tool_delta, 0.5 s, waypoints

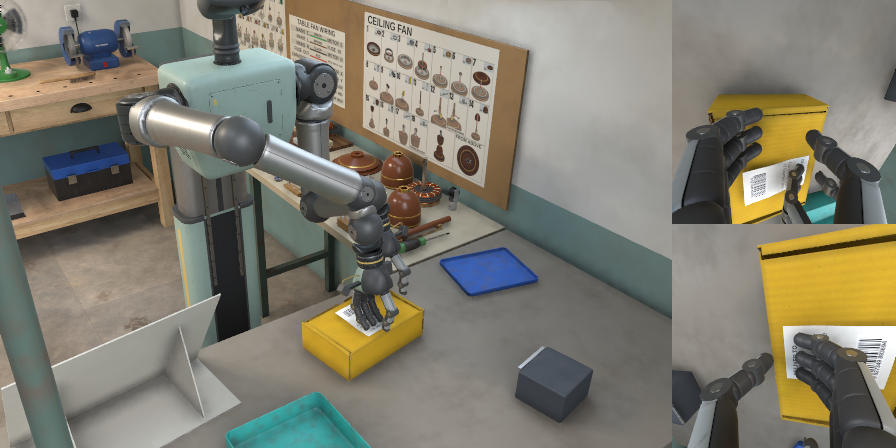R 94 937 1228, 14 98 -15, -66 21 72, 24, tips 0 -21 145, 23 20 147, 0 20 146, -23 20 147. L 133 924 1351, 23 94 -26, 63 -35 -69, 50, tips 0 35 145, 23 -33 147, 0 -33 147, -23 -33 146. Base. Camera 1834, 0 48 87, 100 0 0

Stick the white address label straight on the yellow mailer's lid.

R500502506501501500503t500500500i500501500m500503501r500503501 L500496513499500500501t500500500i500498501m500500500r500500500 B500500500
